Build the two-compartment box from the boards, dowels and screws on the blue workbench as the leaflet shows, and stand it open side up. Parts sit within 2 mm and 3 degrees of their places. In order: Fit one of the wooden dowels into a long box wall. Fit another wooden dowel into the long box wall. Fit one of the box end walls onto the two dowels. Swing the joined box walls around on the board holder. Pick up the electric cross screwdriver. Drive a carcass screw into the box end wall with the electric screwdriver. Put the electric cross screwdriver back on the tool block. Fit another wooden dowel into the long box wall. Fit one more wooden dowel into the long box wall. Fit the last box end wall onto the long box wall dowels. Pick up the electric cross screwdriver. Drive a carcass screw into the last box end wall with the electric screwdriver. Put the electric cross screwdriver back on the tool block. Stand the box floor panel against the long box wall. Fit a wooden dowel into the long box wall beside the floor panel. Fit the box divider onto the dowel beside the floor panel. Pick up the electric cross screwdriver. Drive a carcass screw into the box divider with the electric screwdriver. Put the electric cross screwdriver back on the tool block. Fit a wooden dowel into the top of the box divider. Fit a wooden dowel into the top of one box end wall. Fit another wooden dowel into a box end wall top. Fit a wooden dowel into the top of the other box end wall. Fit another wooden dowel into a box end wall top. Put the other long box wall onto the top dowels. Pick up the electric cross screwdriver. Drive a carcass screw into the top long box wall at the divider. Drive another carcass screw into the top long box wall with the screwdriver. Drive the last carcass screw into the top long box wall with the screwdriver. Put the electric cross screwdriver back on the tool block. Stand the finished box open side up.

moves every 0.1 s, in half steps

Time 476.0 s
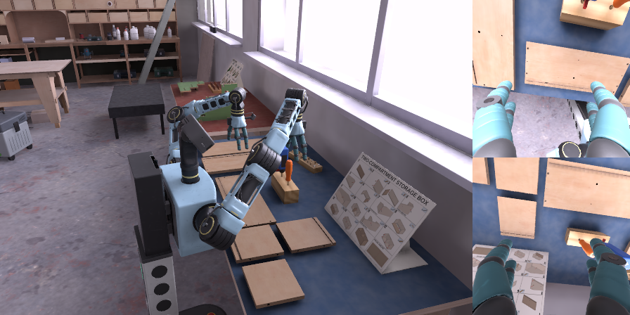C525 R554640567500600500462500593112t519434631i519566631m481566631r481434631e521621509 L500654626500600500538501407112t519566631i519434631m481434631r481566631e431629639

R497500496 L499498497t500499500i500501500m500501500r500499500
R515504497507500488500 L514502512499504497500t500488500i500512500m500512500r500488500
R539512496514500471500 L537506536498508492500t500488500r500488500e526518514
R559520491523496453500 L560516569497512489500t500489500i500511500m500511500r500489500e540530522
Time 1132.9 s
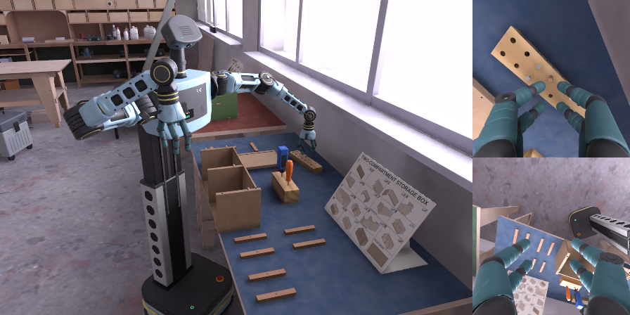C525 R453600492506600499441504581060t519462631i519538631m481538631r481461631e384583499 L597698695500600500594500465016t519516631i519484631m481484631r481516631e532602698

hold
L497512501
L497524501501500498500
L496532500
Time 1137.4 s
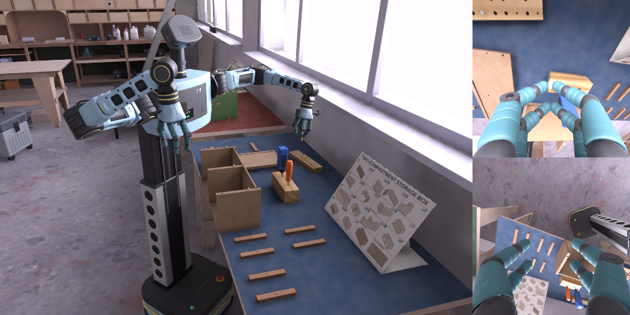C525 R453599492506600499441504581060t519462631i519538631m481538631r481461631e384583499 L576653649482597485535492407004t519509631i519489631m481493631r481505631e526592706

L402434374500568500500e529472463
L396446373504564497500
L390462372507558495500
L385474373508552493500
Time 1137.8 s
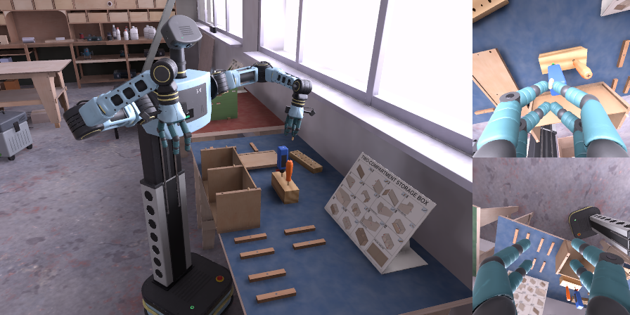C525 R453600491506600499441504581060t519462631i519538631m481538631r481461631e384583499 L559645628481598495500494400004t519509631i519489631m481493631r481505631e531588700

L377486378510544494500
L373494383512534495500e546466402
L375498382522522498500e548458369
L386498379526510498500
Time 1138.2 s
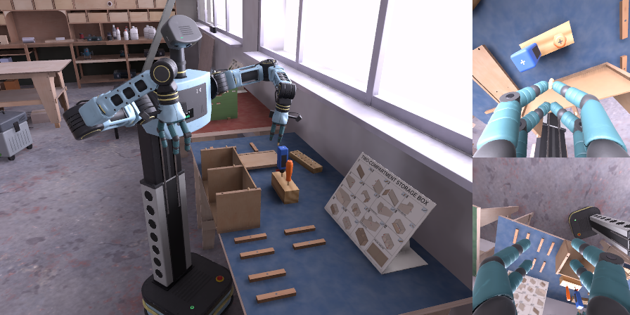C525 R453600492506600499441504581060t519462631i519538631m481538631r481461631e384583499 L540643609484599507482504402004t519509631i519489631m481493631r481505631e539582685

L402506367523502495500
L416518357511498488500
L420532354499500486500
L418538358490502485500e488502350
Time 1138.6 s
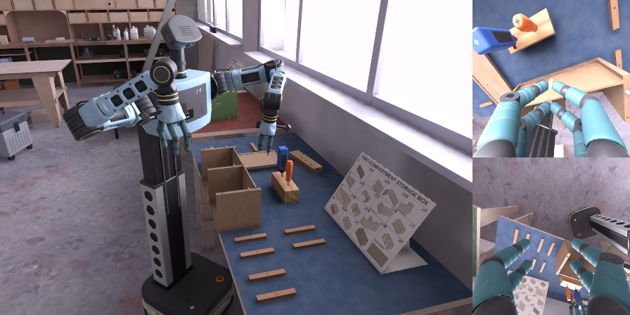C525 R453600491506600499441504581060t519462631i519538631m481538631r481461631e384583499 L528646589490598515482513402004t519509631i519489631m481493631r481505631e543578657

L407542365484504487500e479508363
L401542376482506488500e470510372
L402540392481506489500e466514391
L408536409481508492500e466514408
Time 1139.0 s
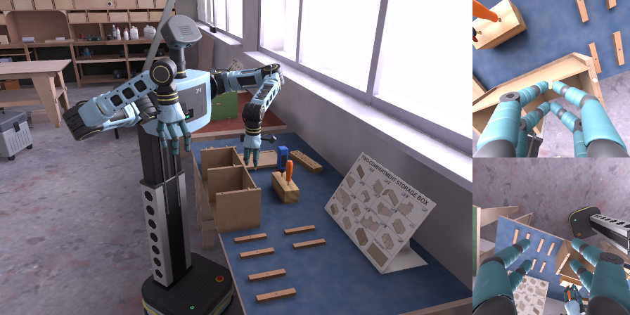C525 R453600491506600499441504581060t519462631i519538631m481538631r481461631e383583499 L512653566499600507480506402004t519509631i519489631m481493631r481505631e538579635

L425528432484506496500
L442520452488504498500t500497499i500508497
L464512474491502500500
hold
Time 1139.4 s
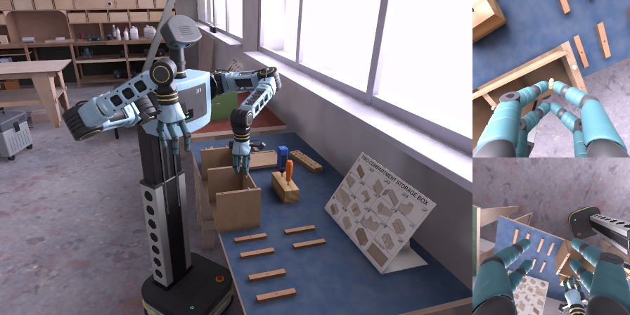C525 R453600491506600500441504581060t519462631i519538631m481538631r481461631e384583499 L503656558501600501477501403004t519509631i519489631m481493631r481505631e534581626

hold
L496500503
hold
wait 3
L502500505
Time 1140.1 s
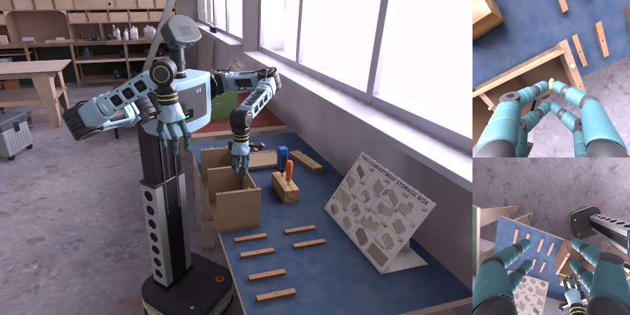C525 R453600491506600500441504581060t519462631i519538631m481538631r481461631e384583499 L503656558500600500477500403004t519509631i519489631m481493631r481505631e534581625

L501500507
hold
hold
hold
hold
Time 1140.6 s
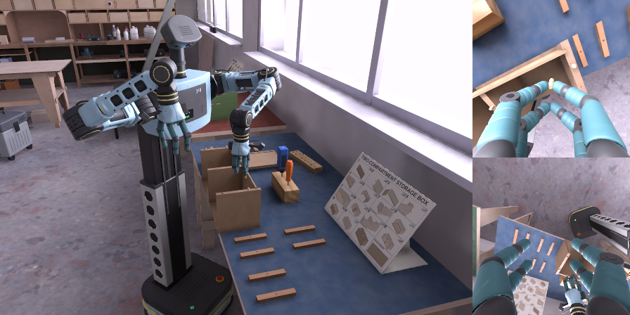C525 R453600491506600500441504581060t519462631i519538631m481538631r481461631e384583499 L503657558500600500477500403004t519509631i519489631m481493631r481505631e534581626

B499495504
B497487511
B495478520
B493469528
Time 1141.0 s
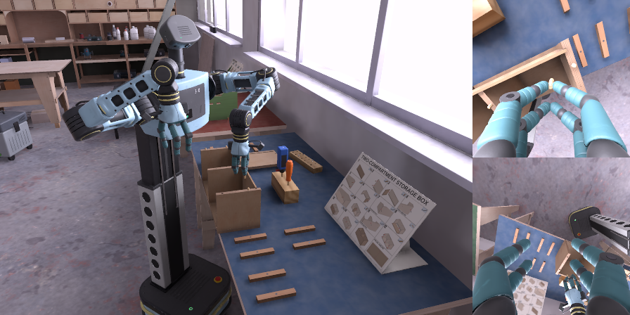C525 R454599489506600499439504579060t519462631i519538631m481538631r481461631e384583494 L502657558500600500480500402004t519509631i519489631m481493631r481505631e530581625

B491461535
B490454541
B489449546
B488445550
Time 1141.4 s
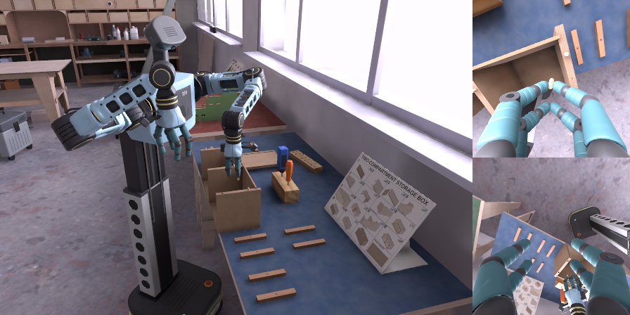C525 R454600479506600500430504572060t519462631i519538631m481538631r481461631e385583477 L495656553500600500492500400004t519509631i519489631m481493631r481505631e516581624

B488442552
B488441553
B488442552
B488445550
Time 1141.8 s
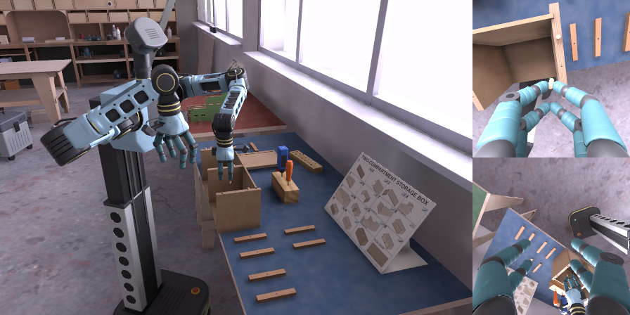C525 R458600468506600501421504562060t519462631i519538631m481538631r481461631e390583454 L488657547500600500505500400004t519509631i519489631m481493631r481505631e497581619

B489449546
B490454542
B492460536
B493468529
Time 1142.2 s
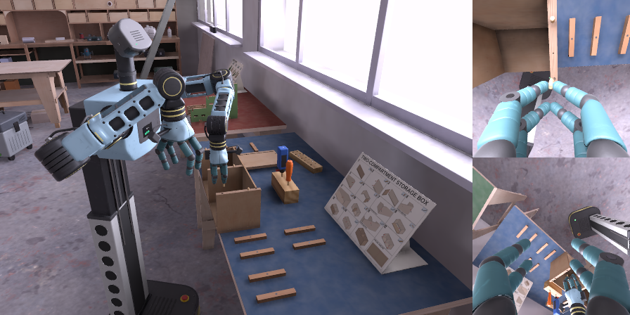C525 R463600458506600502413504550060t519462631i519538631m481538631r481461631e397583437 L481657539500600500519500402004t519509631i519489631m481493631r481505631e482581614

B495477521
B497486513
L499498506
hold
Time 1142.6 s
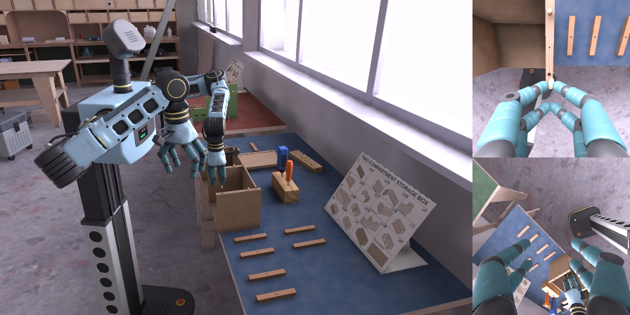C525 R465600454506600503411504546060t519462631i519538631m481538631r481461631e400583431 L480657537500600500523500403004t519509631i519489631m481493631r481505631e478581612

hold
hold
hold
L496512500
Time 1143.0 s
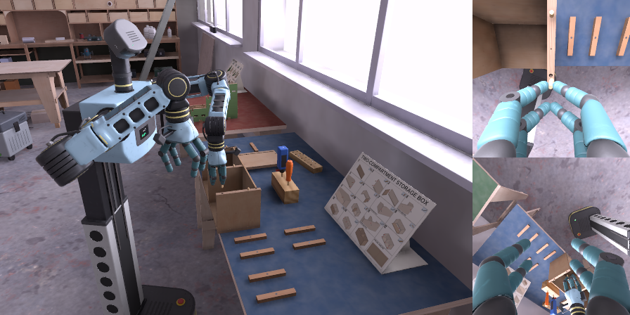C525 R465600455506600502411504546060t519462631i519538631m481538631r481461631e400583431 L480657537500600500523500403004t519509631i519489631m481493631r481505631e478581611

L498522504
L500528509
L500524509
L499516506
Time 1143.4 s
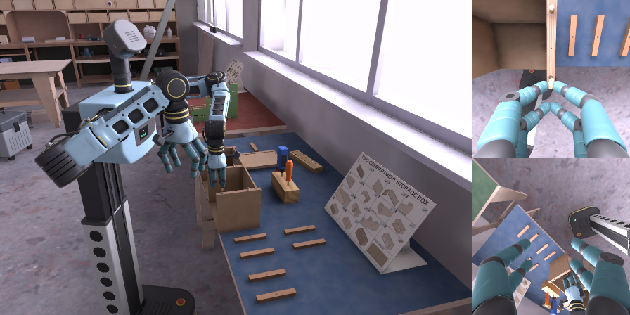C525 R465600455506600502411504546060t519462631i519538631m481538631r481461631e400583431 L480660538500600500523500403004t519509631i519489631m481493631r481505631e478583612

hold
hold
hold
hold
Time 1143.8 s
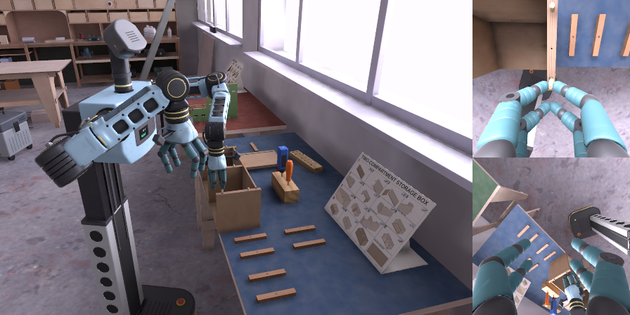C525 R465600455506600503411504546060t519462631i519538631m481538631r481461631e400583431 L480661538500600500523500403004t519509631i519489631m481493631r481505631e478584611

hold
hold
L498504504t500495498i500509496m500507497r500493497
L498510504
L498512504r500492497
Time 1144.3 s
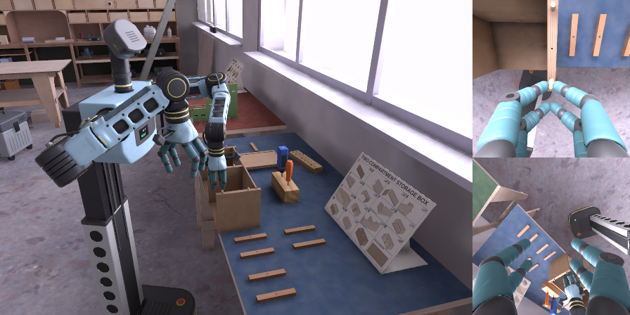C525 R465600455506600502411504546060t519462631i519538631m481538631r481461631e400583431 L480662538500600500523500403004t519509631i519489631m481493631r481505631e478584611

L498510504
L498508504
L498508504501500498500
hold
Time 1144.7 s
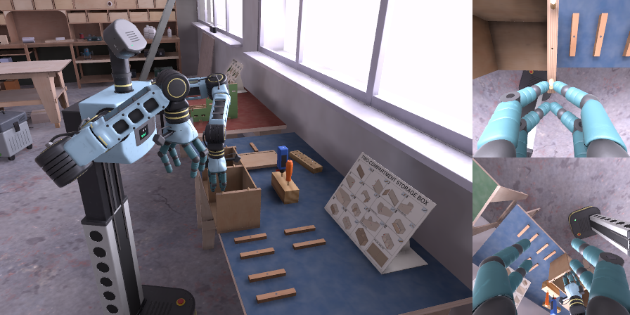C525 R465600455506600502411504546060t519462631i519538631m481538631r481461631e400583431 L480664538500600500523500403003t519510631i519490630m481493631r481505631e478585611

hold
L498502504
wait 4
Lt500497499i500504498m500504498r500496498
Lt500501500i500500501m500499500r500499500
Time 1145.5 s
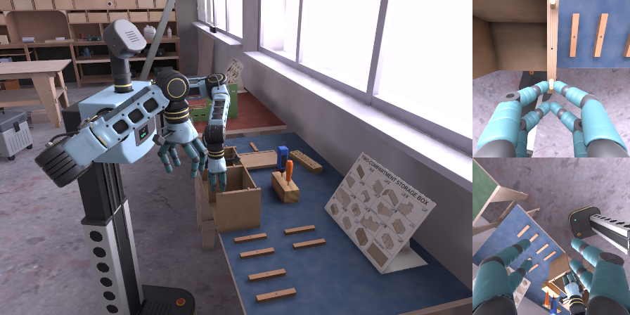C525 R465600455506600502411504546060t519462631i519538631m481538631r481461631e400583431 L480664538501600501523501403004t519510631i519490630m481492631r481505631e478585611

Lt500502500i500498500m500498500r500502500
Lt500504500i500496500m500496500r500504500
Lt500510500i500489500m500490500r500514500
Lt500513499i500488500m500487500r500516500
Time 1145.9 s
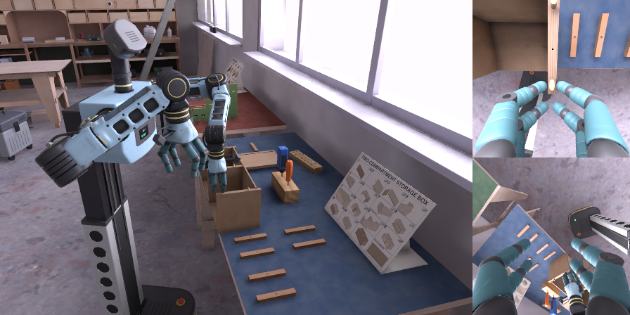C525 R465600455506600502411504546060t519462631i519538631m481538631r481461631e400583431 L480665538501600501523501403018t519518632i519483631m481486631r481513631e478585611

Lt500508499i500492500r500513500
Lt500503500i500496500
hold
hold
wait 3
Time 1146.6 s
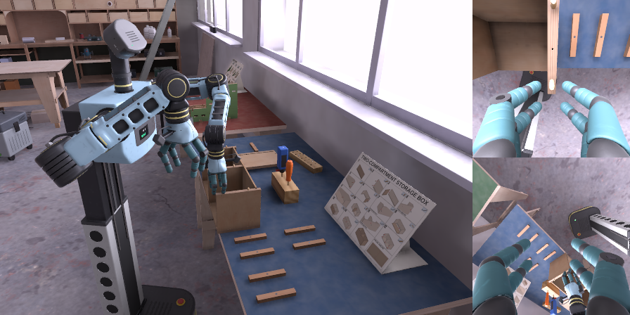C525 R465600455506600502411504546060t519462631i519538631m481538631r481461631e400583431 L480664538501600501523501403030t519523631i519477631m481477631r481523631e478585611

hold
L507508504499500502500
L523526508
L531546510
L522564510497500501500
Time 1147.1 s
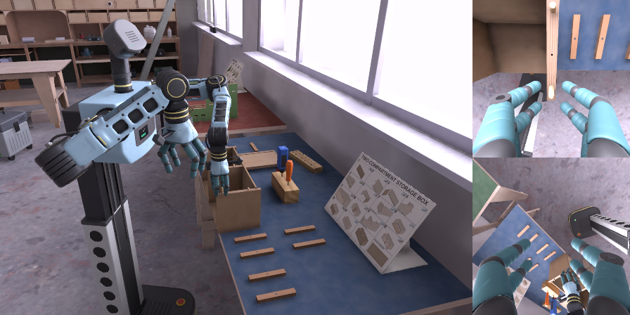C525 R465600455506600502411504546060t519462631i519538631m481538631r481461631e400583431 L483668539500600501523501403030t519523631i519477631m481477631r481523631e479587611

L511574506
L503578504
L498570504
L498556504
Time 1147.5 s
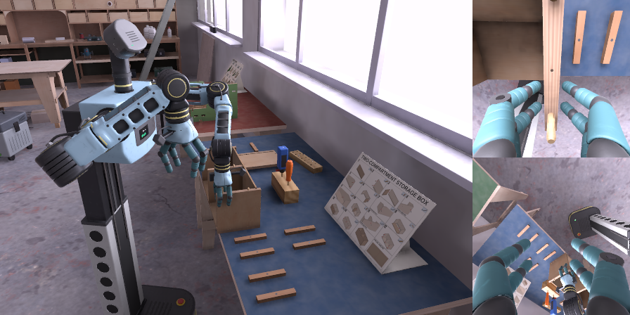C525 R465600455506600502411504546060t519462631i519538631m481538631r481461631e400583431 L485680539499600500523500403030t519523631i519477631m481477631r481523631e479594609

L496542503
L496532503
L498528504
L498528504
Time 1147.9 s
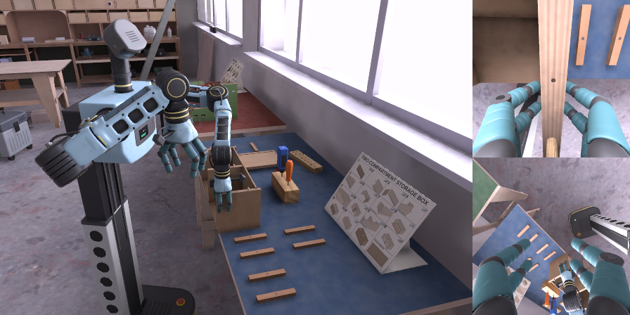C525 R465600455506600502411504546060t519462631i519538631m481538631r481461631e400583431 L485686539500600499523500403030t519523631i519477631m481477631r481523631e478597608

L498530504
L498534504
L498538504
L498542504
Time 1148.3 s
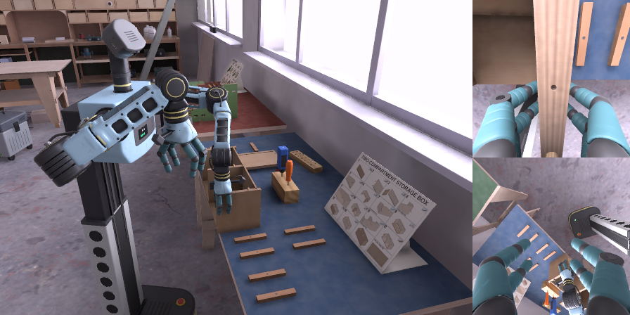C525 R465600455506600502411504546060t519462631i519538631m481538631r481461631e400583431 L485688539500600499523499403030t519523631i519477631m481477631r481523631e478599608

L498540504
hold
L497534505
hold
hold
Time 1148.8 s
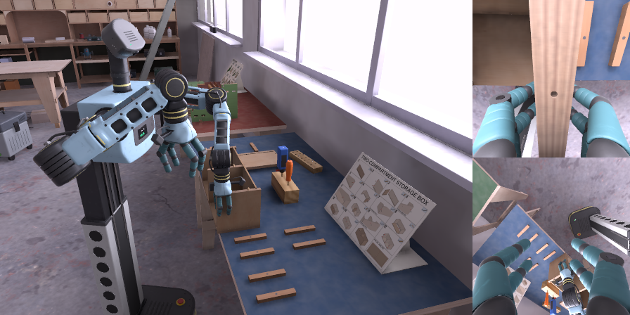C525 R464600455506600502411504546060t519462631i519538631m481538631r481461631e400583431 L485689539500600499523499403030t519523631i519477631m481477631r481523631e478600607

hold
R518516526509510505500t500511500i500490500m500489500r500511500 L499498506
R535532553519522511500t500513498i500481496m500480497r500520497 L499460506
R555554582531534519500t500503500i500496500m500496500r500504500 L500412504
R562564604538542523500t500504499i500494499m500495499r500505499 L501366503e504422523
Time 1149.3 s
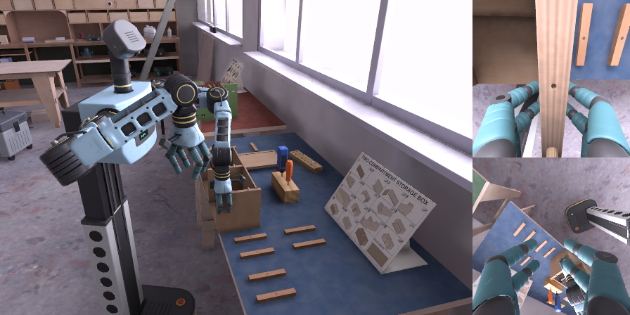C525 R469604461502599510416496554038t519472630i519526630m481525630r481474630e404582431 L485685539499600499523499403030t519523631i519477631m481477631r481523631e478597609

R562572616542548523500t500521494i500472490m500472490r500528490 L495344504e500414525
R560576619544550524500t500502501i500500501m500500501r500500501 L495344509499496502500t500505500i500494500m500494500r500506500e496418528
R563578619547552523500t500495502m500507502 L504372523493482508500t500510500i500490500m500490500r500510500
R567580619547552523500i500515504 L517406539485466515500
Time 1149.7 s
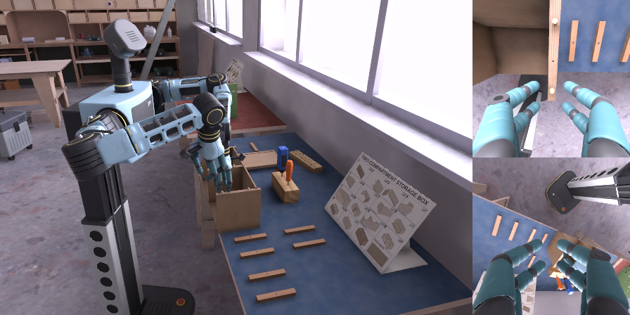C525 R478615478494595531433474569020t519480630i519516629m481516628r481484628e414581434 L485663540500600498524499403035t519526631i519475631m481475631r481525631e478584615

R570580618547552523500 L528438556479452523500i500494500m500494500
R571580621546552525500 L536456567475444525500
R568580621547552523500e560530524 L536464572474440527500
R565580620547552523500e555532525 L533468573472438526500
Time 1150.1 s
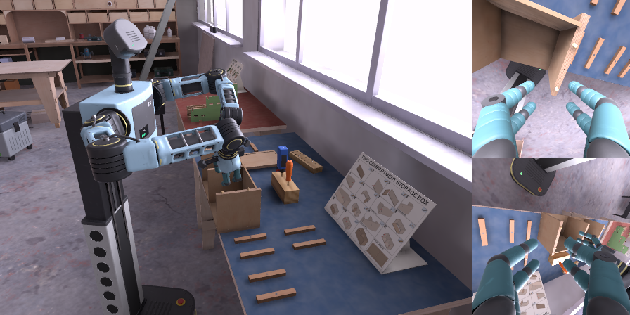C525 R492629500494581558463444574038t519473631i519527631m481527631r481473631e425585437 L490652549490598483553491416050t519533631i519467631m481467631r481532631e476583631

R562580616547552523500e555540528 L531470572472438526500
R562578611545552522500 L532470570472438526500
R557570604541548520500 L534470571472438526500
R550562591534542516500 L534472571471438528500
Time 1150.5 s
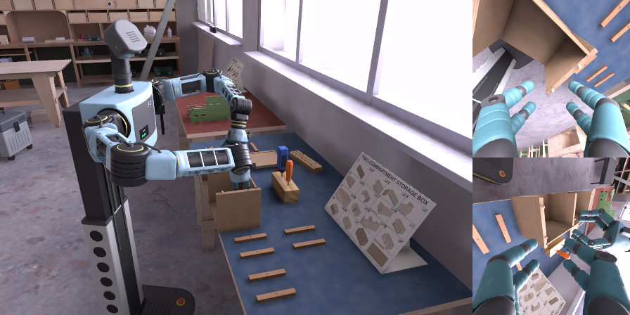C525 R501640517501566575488426566038t519473631i519527631m481527631r481473631e434591442 L495647558485593466577489438050t519533631i519467631m481467631r481532631e470586649

R539548571527534513500 L534472571472438526500
R526536553520524509500 L531472569472440526500
R515522531512516507500 L527476563476446523500
L522480551481456519500
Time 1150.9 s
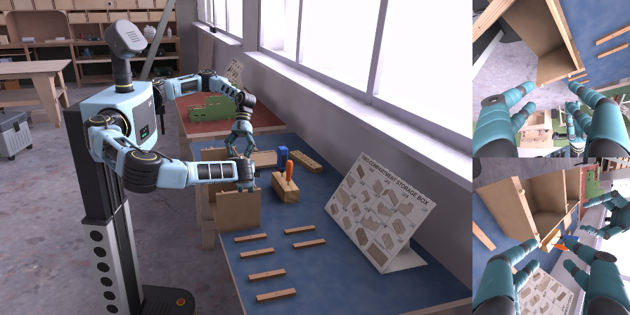C525 R509648529510554583506416554038t519473631i519527631m481527631r481473631e438598446 L502642571488582445596496473050t519533631i519467631m481467631r481532631e461590662

L512486532487470511500
L506494515
hold
hold
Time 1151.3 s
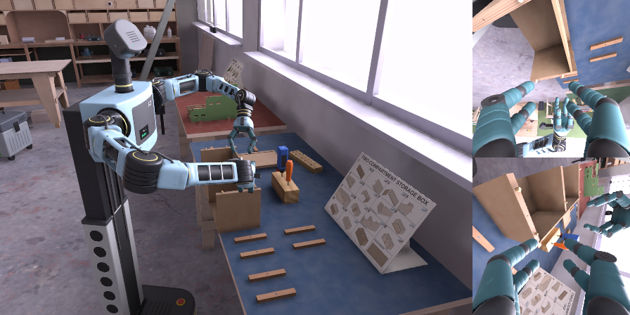C525 R509648529511554584508416553038t519473631i519527631m481527631r481473631e439598446 L504641575492579439599500486050t519533631i519467631m481467631r481532631e457591666

hold
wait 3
L496498498
hold
hold
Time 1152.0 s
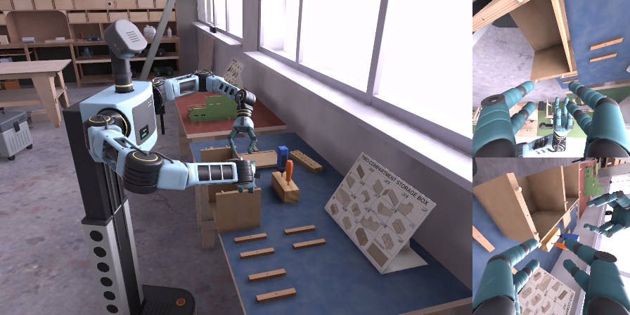C525 R509648529512554584508416553038t519473631i519527631m481527631r481473631e439598446 L504641574492579439599500486050t519533631i519467631m481467631r481532631e457591666

hold
hold
B500502501
B502508505
B503517511
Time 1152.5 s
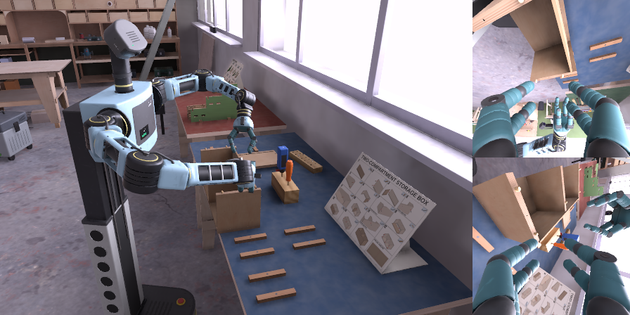C525 R509648530511553584507415553038t519473631i519527631m481527631r481473631e440598448 L504640575492579439599500487050t519533631i519467631m481467631r481532631e457591667

L499500506499500502500 B505527517
L500502512 B506536522
B508544527
B508551531
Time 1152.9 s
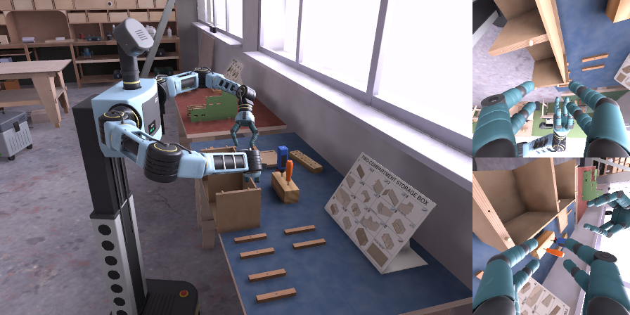C525 R515648552506553584504415553038t519473631i519527631m481527631r481473631e451598465 L507641596495579438600500493050t519533631i519467631m481467631r481532631e455591685

B509557534
B510561537
B510563539
B510565540
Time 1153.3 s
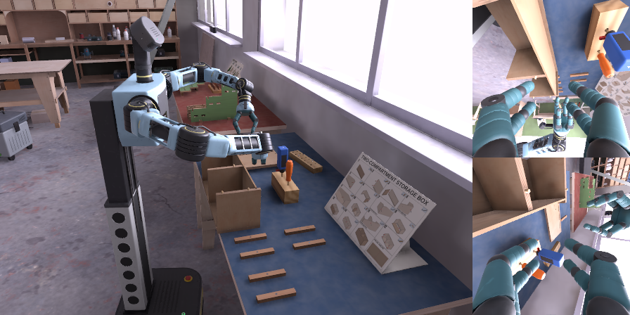C525 R522648590497553584499415553038t519473631i519527631m481527631r481473631e467598496 L509641633502579438600500503050t519533631i519467631m481467631r481532631e448591716

R496498503 B510565540
B510564539
B509561538
B509557535
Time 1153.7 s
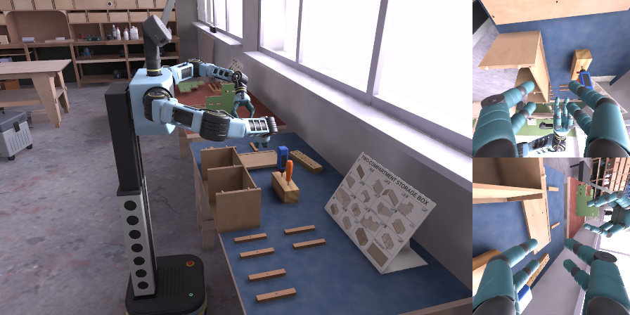C525 R525648632487554583492416553038t519473631i519527631m481527631r481473631e480598532 L507641674509578439599500515050t519533631i519467631m481467631r481532631e437591748

B508551531
B508544527
B506537523
B505528518
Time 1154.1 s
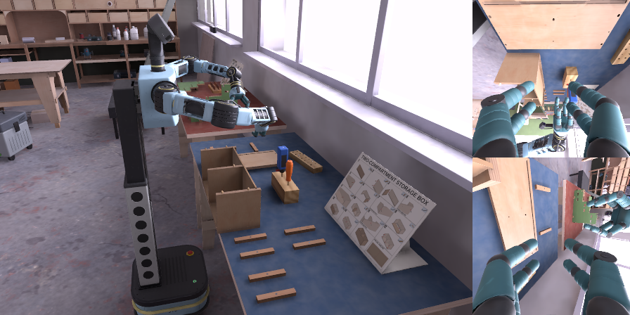C525 R524648662481554582488416552038t519473631i519527631m481527631r481473631e488598558 L502641702514578439597500523050t519533631i519467631m481467631r481532631e427591770

B503519512
B502509506
hold
hold
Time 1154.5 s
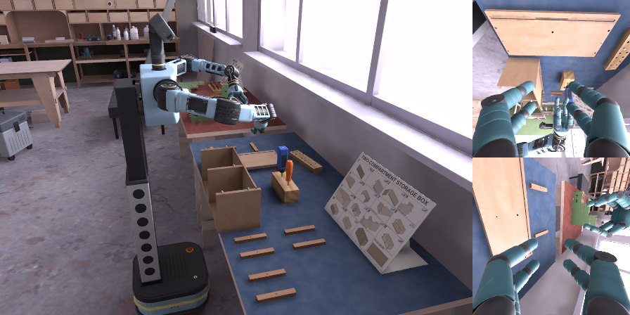C525 R523648670479554582487416552038t519473631i519527631m481527631r481473631e489598565 L501641710515578440597500525050t519533631i519467631m481467631r481532631e424591776

hold
hold
hold
R496524503 L496530503
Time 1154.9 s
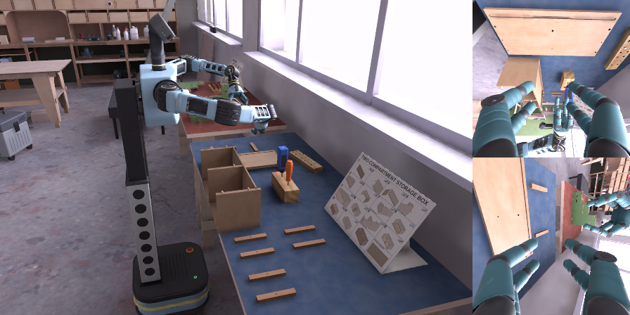C525 R523648669479554582487416552038t519473631i519527631m481527631r481473631e489598566 L501641709515579440597500525050t519533631i519467631m481467631r481532631e423591776

R498554499 L498562499
R500590496 L501600494
R501612494 L503624495
R501624494 L502640496
